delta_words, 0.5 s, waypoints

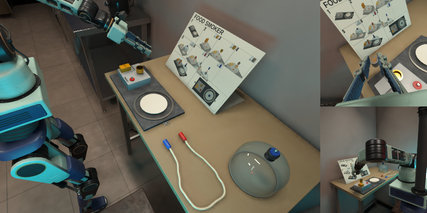R -46 437 764, 82 57 4, 4 1 -100, 25. Base. Camera 586, 3 74 67, 100 -4 0

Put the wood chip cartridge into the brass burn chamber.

R left 42 down 14 near 54 cw 6 close 8 B500500500
